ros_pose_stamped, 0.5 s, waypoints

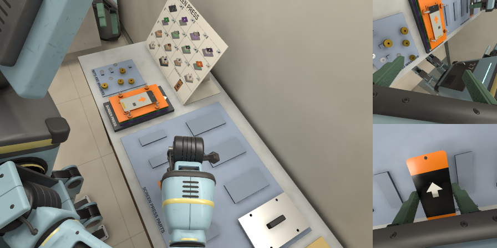R 414 -325 915, 0 0 -100, -13 -99 0, 62. L 485 263 1069, -30 -69 -66, -50 -48 72, 110. Base. Camera 219 -501 1631, 39 39 -83, 81 -58 10
right_pose: {position: {x: 0.4141, y: -0.3252, z: 0.9155}, orientation: {x: 0.998, y: -0.066, z: 0.000, w: 0.002}}
right_gripper: {position: 0.0620}
left_pose: {position: {x: 0.4854, y: 0.2628, z: 1.0690}, orientation: {x: 0.859, y: -0.305, z: -0.028, w: 0.410}}
left_gripper: {position: 0.1100}
base: {forward: 0.0000, left: 0.0000, turn_left: 0.000}

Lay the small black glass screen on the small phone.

right_pose: {position: {x: 0.4411, y: -0.1378, z: 0.9382}, orientation: {x: 0.998, y: -0.065, z: 0.001, w: 0.000}}
right_gripper: {position: 0.0608}
left_pose: {position: {x: 0.4853, y: 0.2629, z: 1.0694}, orientation: {x: 0.859, y: -0.305, z: -0.028, w: 0.410}}
base: {forward: -0.0002, left: 0.0001, turn_left: 0.000}
